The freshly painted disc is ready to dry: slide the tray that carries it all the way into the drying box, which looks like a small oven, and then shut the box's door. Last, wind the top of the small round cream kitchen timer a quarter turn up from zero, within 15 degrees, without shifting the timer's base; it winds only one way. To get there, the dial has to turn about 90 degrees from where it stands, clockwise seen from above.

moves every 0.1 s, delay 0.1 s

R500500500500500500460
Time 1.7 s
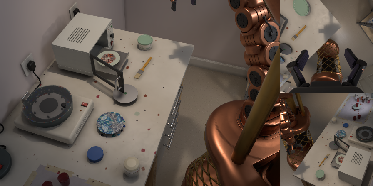C549 R549699560500600500590500544096e575625509

R496504497501498501460
R489510493502496501460
R479517487504493502460
R470523483507489504460
R466526479508487505460
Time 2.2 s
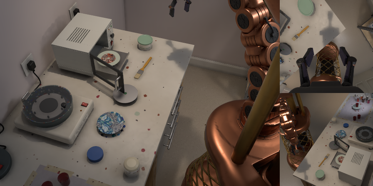C549 R542705556497600504586500551067e573625505

R464527478508486506460
R463528478508486507460
R464529477508486507460
R463528477508486507465
R463527477507486507500
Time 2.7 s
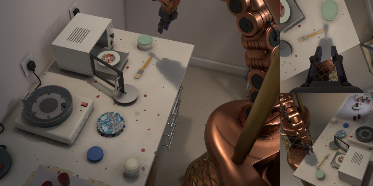C549 R521722543483597517569500573017e563629493

R464528477506486508500
R463528478506487509500
R464529477506487509500
R463528479506487509500
R465529481505487509500
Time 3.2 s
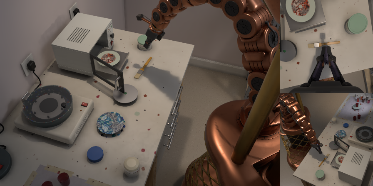C549 R502738532465592520549500587000e556638490

R467532483504488509500
R469533488504490509500
R470534493504492510500
R477530497503494509500
R484525501502497506500
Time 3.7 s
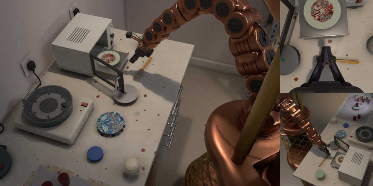C549 R487754526450585519535500594000e552651496

R491514503502499504500
R496505502
R500500501
hold
hold
hold
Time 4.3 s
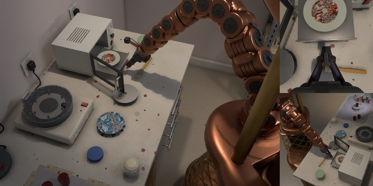C549 R484759526446582519533500594000e552660500

R495500502
R488500503
R480501506
R475501508
R468500512
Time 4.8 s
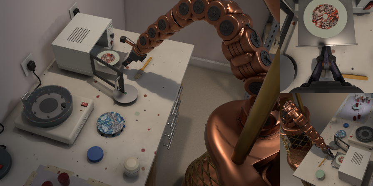C549 R476760529446582519533500594000e545663499

R462499514
R459499514
R461500513
R466499512
R473500510
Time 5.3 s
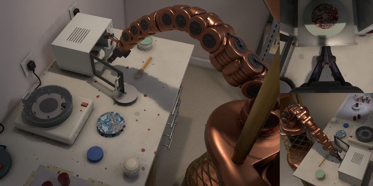C549 R456760536447583518533500594000e529672496

R480500506
R485500505
R491499502
R495499502
R497499501
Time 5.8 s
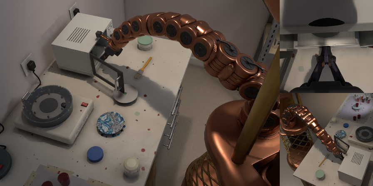C549 R449760538446582519533500594000e524676495

hold
hold
R507496497500500500500
R517490491500500499500
R526481481498500497500
R528474472497500495500
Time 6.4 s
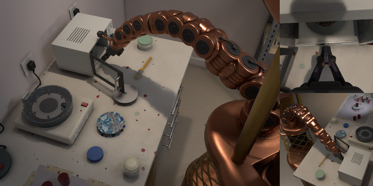C549 R454757535447583519533500594000e529668494

R525467467497500494500
R519464465497499493500
R514462464497499493500
R513463463497500493500
R512462463497500493500
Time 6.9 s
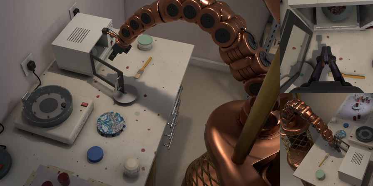C549 R464739517455588516533499594000e536645482

R510463462497500493500
R503467460497499494500
R496474457497499495500
R485482457498500497500
R479492459
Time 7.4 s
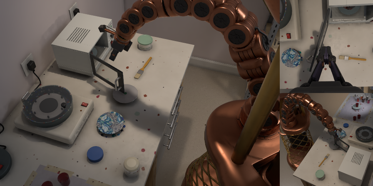C549 R466722496463592513533500594000e535632465

R479509468
R486522480
R498525497
R510520511
R518511520
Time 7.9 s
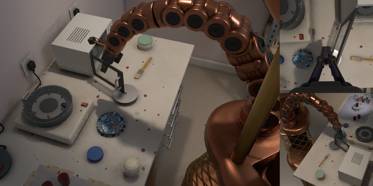C549 R460729486464593513533500594000e530638461

R520504524
R523500533500500499500
R524500542
R519500547
R512500551
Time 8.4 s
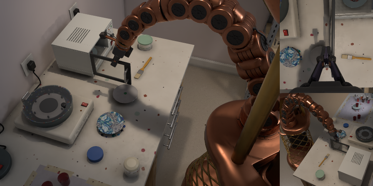C549 R471731503465593512533500594000e538638476

R503500552
R496500552
R488501549
R482500545
R478501537
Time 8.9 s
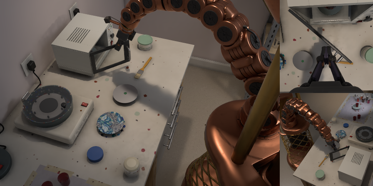C549 R469731530465593511533501594000e534648493

R477500529
R478500519
R482501513
R485500509
R488501506
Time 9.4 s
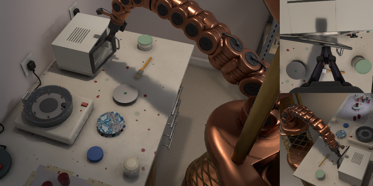C549 R459731543466593512533500594000e525660498

R491499504
R493500503
R495501502
R496501501
hold
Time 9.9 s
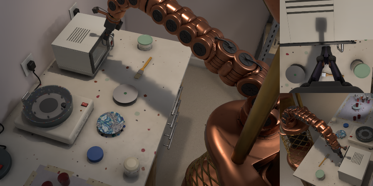C549 R455731545465593512533500594000e522665499

R499499501
hold
hold
R510498497500500500514
R521497492500500499509
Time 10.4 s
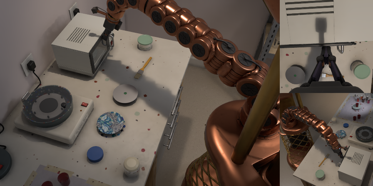C549 R455731545465593513533500594000e523663498

R530496480499500497500e520469487
R531498470498500496510e523471481
R525501458498500496500e519474479
R518503451498500495512
R510503447498500495500
